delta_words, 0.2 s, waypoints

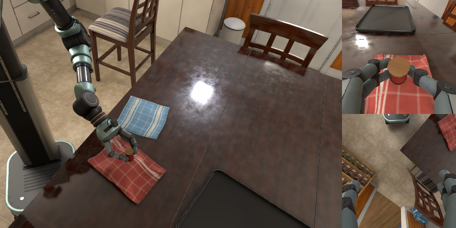R -428 364 234, 0 100 0, 94 0 34, 126, tips 0 -75 146, 12 74 147, -12 74 147. L -64 807 509, 70 47 -54, -61 0 -79, 24, tips 0 21 145, 12 -19 146, -12 -21 146. Camera 1812, 8 75 66, 99 -11 0

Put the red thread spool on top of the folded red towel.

R right 1 tipaway 0 L left 15 down 20 near 15 cw 1 close 15t500491497i500505499m500507498
